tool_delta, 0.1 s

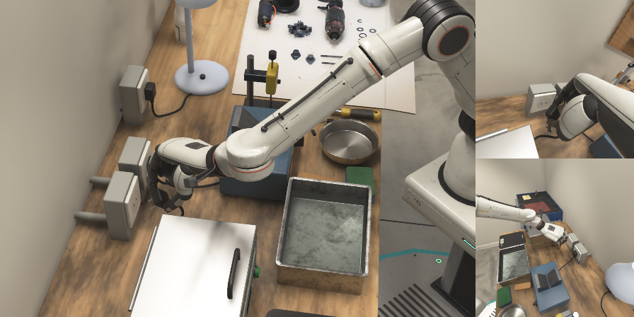R -167 1119 1042, -37 93 -3, -59 -21 78, 17, tips 19 41 175, 22 95 177, 9 64 89, -15 61 79, -31 60 72. Camera 1245, 0 69 72, 100 0 0

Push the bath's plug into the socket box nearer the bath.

R499504505494508515485t510539486i506461485m500500500r500500499l501499501
